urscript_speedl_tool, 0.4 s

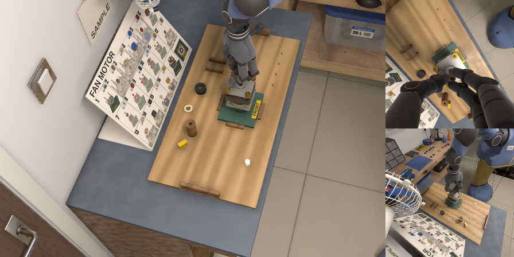R 24 1132 820, 0 100 0, 55 0 -84, 0, tips 0 -12 176, 15 12 178, -15 6 178. Base. Camera 1330, -9 87 49, 100 10 0

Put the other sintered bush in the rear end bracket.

speedl(in_tool([0.000, 0.001, 0.009, 0.00, 0.00, 0.00]), a=5)
rq_move(255)
set_thumb([0.000, -0.002, 0.001])
set_index([0.000, 0.000, 0.000])
set_middle([0.000, 0.002, 0.000])
set_base([0.000, 0.000, 0.000])
